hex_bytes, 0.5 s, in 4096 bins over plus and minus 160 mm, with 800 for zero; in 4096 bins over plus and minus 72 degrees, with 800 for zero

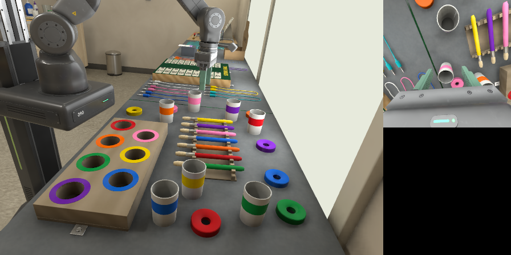R 68 263 882, 0 100 0, -30 0 -96, 72. Camera 382, 3 46 89, 100 -7 0

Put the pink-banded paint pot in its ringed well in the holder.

6407B3A27800800800587
